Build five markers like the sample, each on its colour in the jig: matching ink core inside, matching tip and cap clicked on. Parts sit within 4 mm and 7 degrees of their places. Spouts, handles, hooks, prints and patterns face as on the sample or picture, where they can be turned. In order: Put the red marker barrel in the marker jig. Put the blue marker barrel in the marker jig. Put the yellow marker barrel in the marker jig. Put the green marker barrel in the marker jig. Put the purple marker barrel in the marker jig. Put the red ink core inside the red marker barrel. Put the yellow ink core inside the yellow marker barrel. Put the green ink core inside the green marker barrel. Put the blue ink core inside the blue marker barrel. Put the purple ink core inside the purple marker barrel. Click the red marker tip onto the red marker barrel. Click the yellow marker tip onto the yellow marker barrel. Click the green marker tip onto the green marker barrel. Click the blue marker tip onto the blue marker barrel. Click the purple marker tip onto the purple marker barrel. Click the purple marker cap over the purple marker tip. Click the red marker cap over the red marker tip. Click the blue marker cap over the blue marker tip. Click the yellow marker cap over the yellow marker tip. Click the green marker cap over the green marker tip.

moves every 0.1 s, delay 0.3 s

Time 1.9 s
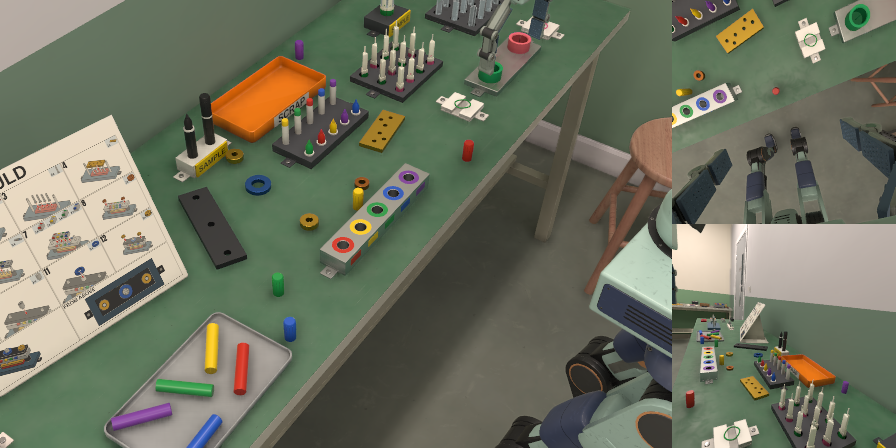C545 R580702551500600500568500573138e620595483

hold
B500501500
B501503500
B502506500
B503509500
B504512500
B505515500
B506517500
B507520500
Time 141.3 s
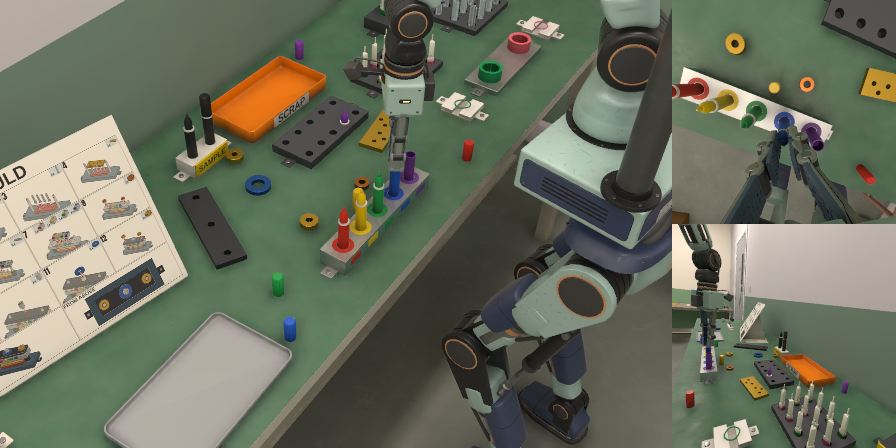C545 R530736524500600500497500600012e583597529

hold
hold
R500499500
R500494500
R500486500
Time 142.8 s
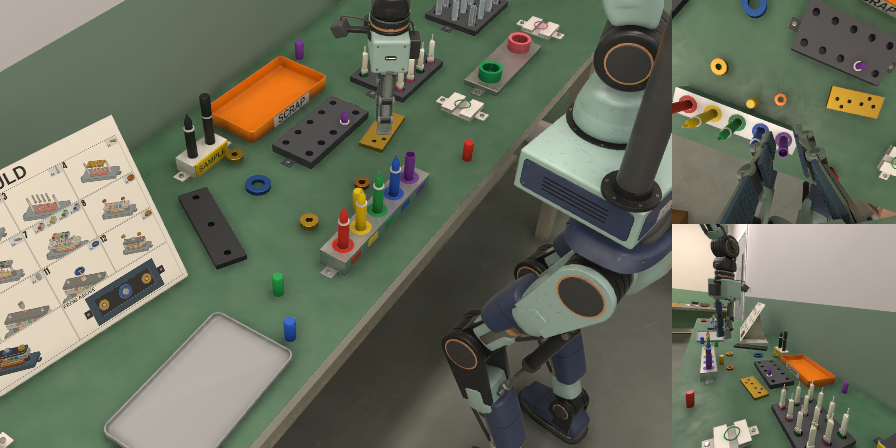C545 R524727541500600500497500600027e588595533

R482516550
R484518547
R485522543e482523529
R487526535
R492528521
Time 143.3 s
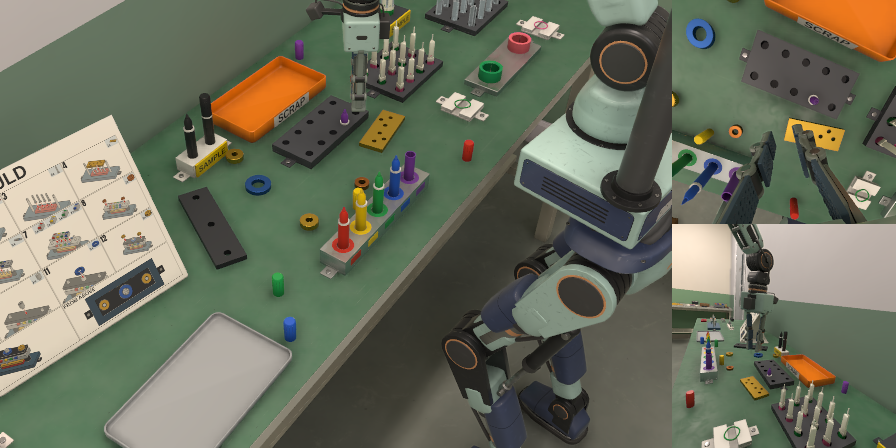C545 R514735568500600500497500600027e576604547

R496529509
R499528502
R500525500
R500516499
R500508499
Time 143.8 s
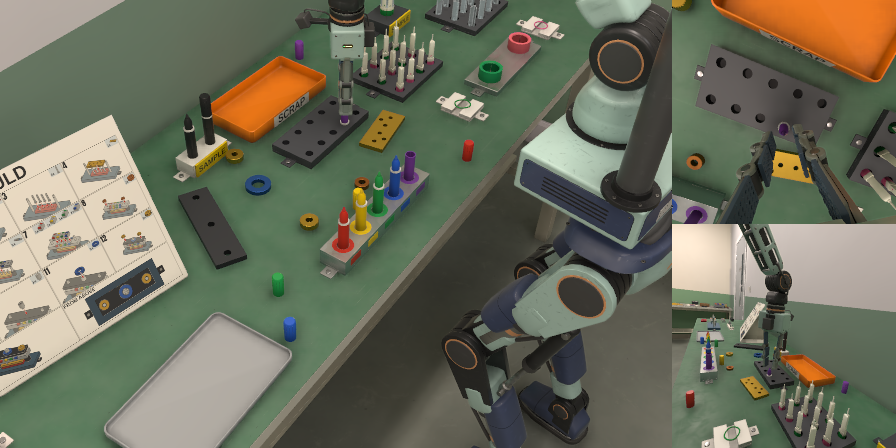C545 R509750581500600500497500600027e566615559

hold
hold
hold
R500500500500500500480
hold
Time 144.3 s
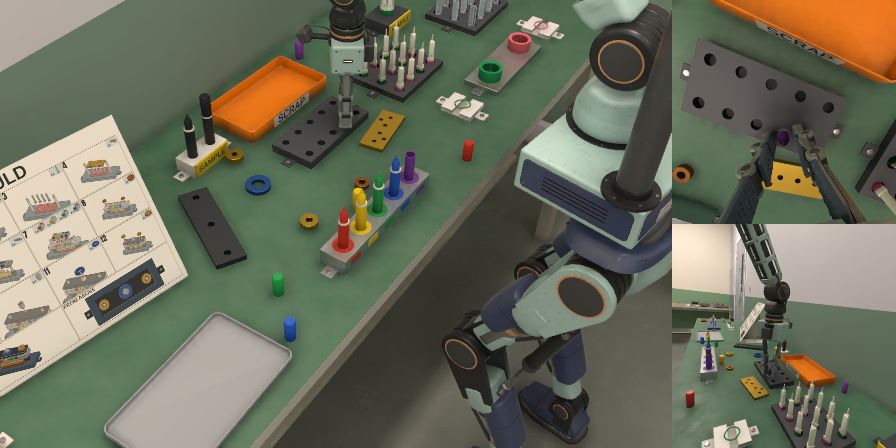C545 R509756581500600500497500600027e563619560

hold
hold
hold
hold
hold
hold
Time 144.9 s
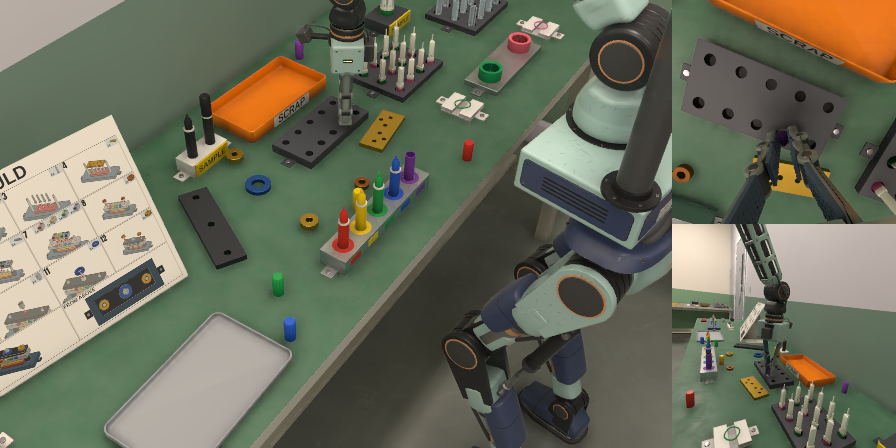C545 R509756581500600500497500600013e563619560

R500496500
R500491500
R500482500
R501473499
R504467493
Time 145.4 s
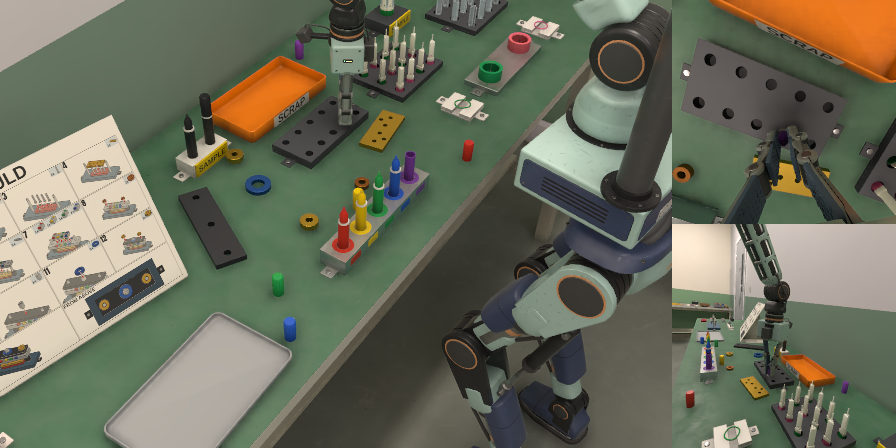C545 R509755581500600500497500600012e563619560

R509467484
R515471474
R522478464
R526484458
R526488456
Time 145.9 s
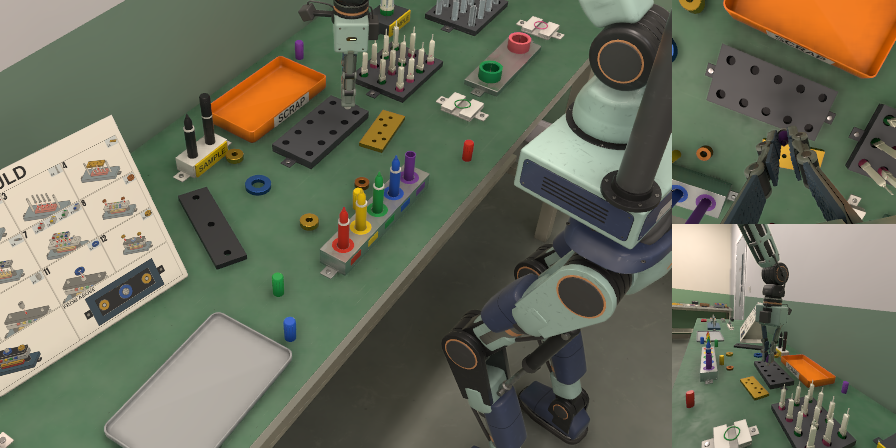C545 R510743579500600501497499600012e571610555

R526491456
R527492456
R527493456
R526494457
R521498465
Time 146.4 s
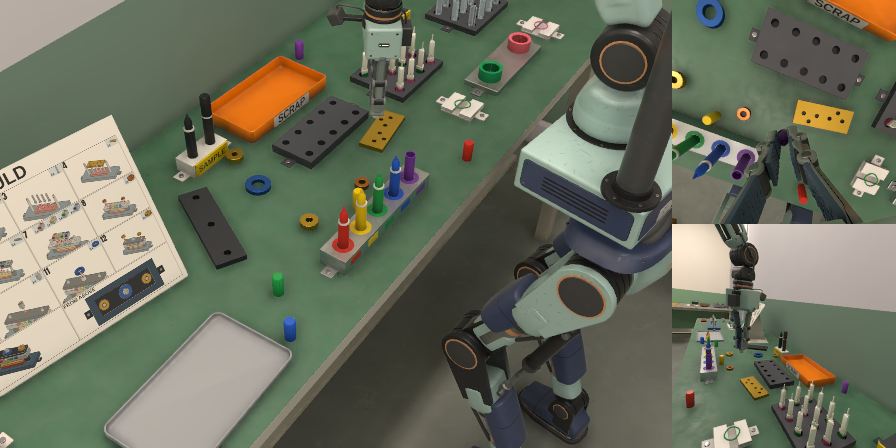C545 R525732556499600501497499600012e584598541

R514505476
R507509487499500499500
R503508495
R501504499
hold
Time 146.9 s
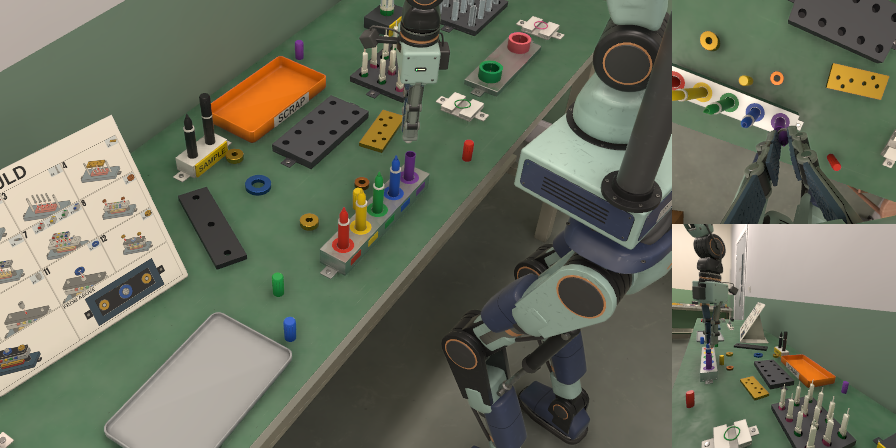C545 R537731536499600501497499600012e593593531

hold
hold
R499504500
R499509500
R500512500
R500512500
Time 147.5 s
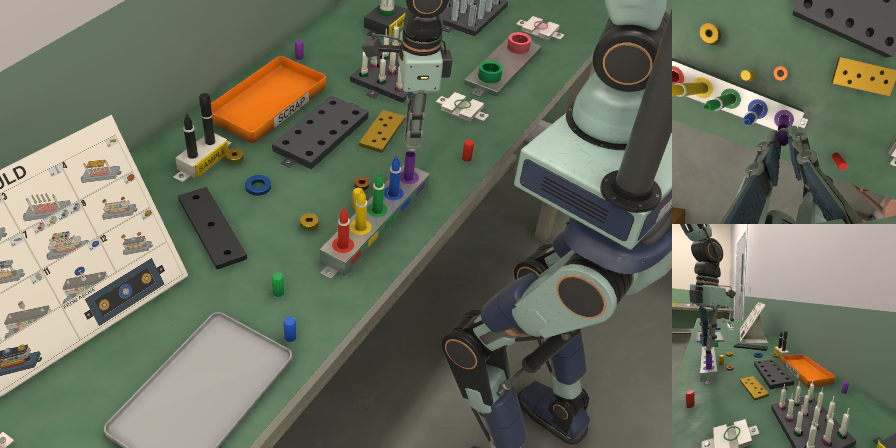C545 R538733535500600500497500600012e592594532

R500513500
R500514500
R500511500
hold
R501505500
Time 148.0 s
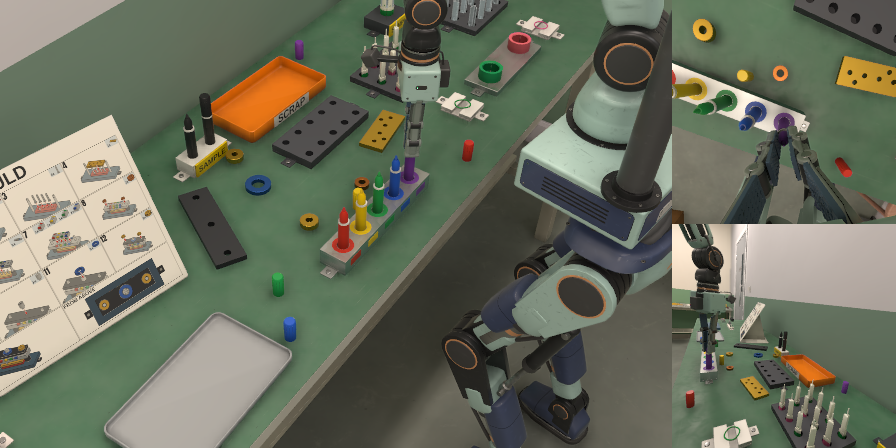C545 R538738535500600500497500600012e587596533

R501499500
R501495500
R501493500
R500494500
hold
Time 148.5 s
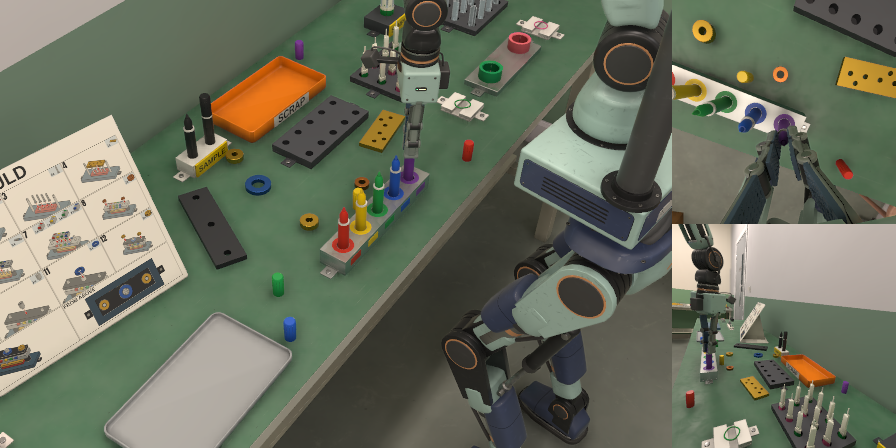C545 R537738535500600500497500600012e587596533

hold
hold
R500503500
R500506500500500500514
hold
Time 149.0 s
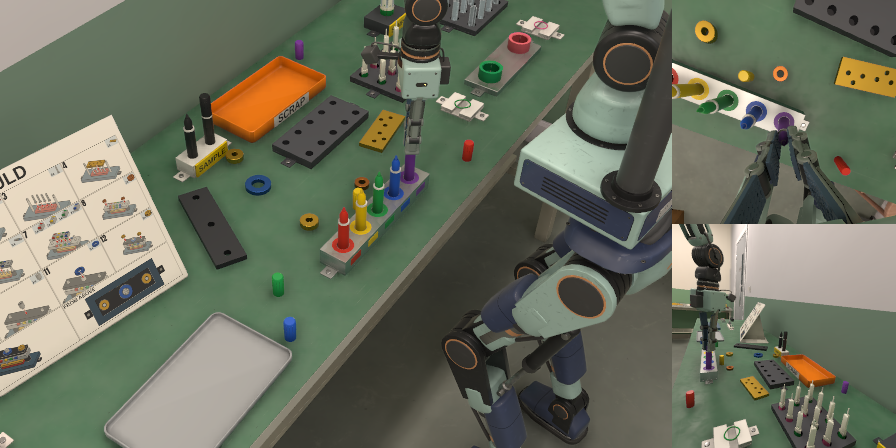C545 R538736535500600500497500600012e589595533

hold
R500500500
R500499500500500500505
R500494500
R500486500
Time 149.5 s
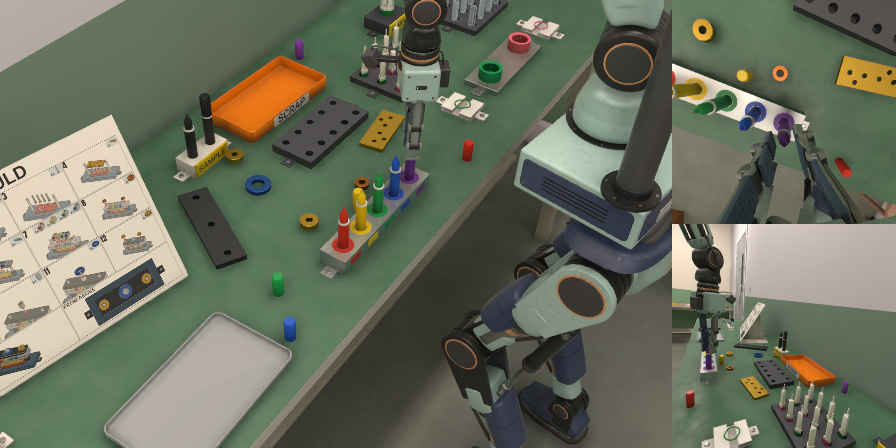C545 R538738535500600500497500600027e587595533

R499477501
R497472506500500501500
R493476517500501501500
R487484530500502502500
R481495541500503502500
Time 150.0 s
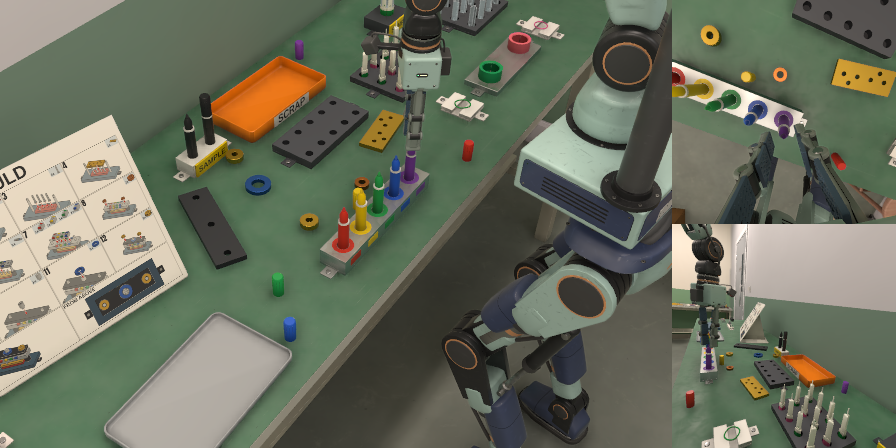C545 R537730535500600500497500600031e592593531

R478502549500504502500
R477507551501503503500
R477509551501503503500
R477509550501503503500
R477509551501503503500
